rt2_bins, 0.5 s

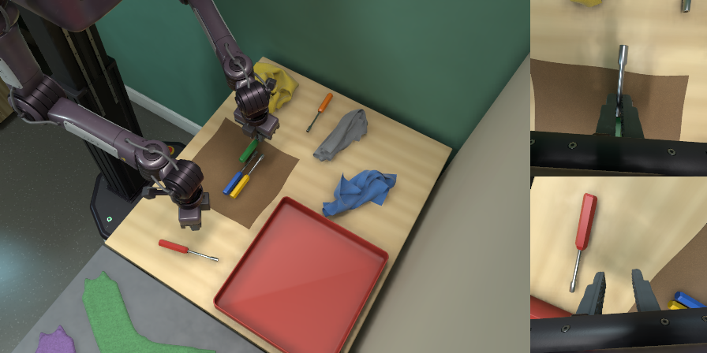R 418 -190 875, 1 0 -100, -60 80 0, 32. L 419 109 873, 0 18 -98, 100 -1 0, 6. Base. Camera 799 -510 1957, -24 42 -88, 85 53 2

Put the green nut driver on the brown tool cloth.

0 129 80 111 128 127 60 175 113 69 109 128 128 128 255 128 128 128
